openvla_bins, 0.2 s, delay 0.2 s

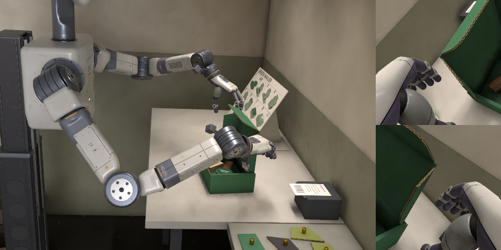R 218 115 1433, 19 69 70, 72 -58 38, 67, tips 15 8 124, 21 89 125, 4 91 125, -12 91 122, -28 88 109. L 151 -57 1737, 3 97 24, -91 -7 41, 71, tips 15 -3 124, 21 -89 125, 4 -91 125, -12 -91 122, -27 -88 109. Base. Camera 745, 5 -94 -35

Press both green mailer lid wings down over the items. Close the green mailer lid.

132 117 129 120 110 151 121 128 128 128 128 128 128 128 127 128 128 128 128 128 127 128 135 133 127 109 123 136 133 129 124 127 128 128 128 128 127 128 128 129 128 128 129 128 128 128 128
